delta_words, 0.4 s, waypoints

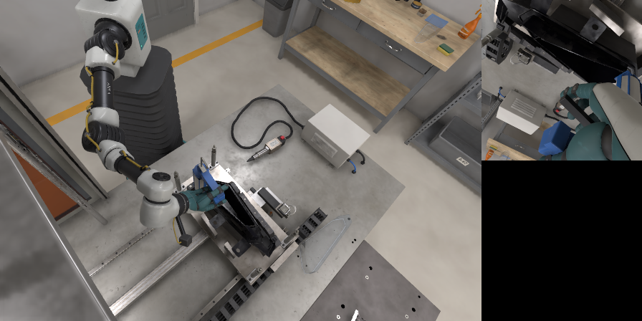R 28 749 324, 82 -4 57, 1 100 5, 71, tips 18 16 128, 29 112 121, 4 91 125, -15 77 124, -29 88 110. Base. Camera 1182, 10 86 50, 99 -11 0

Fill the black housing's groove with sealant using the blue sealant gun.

R left 1 up 1 away 1 tipaway 1 tipleft 1 close 23t497515499i497477506m500501500r501490499l502489502 B500500500
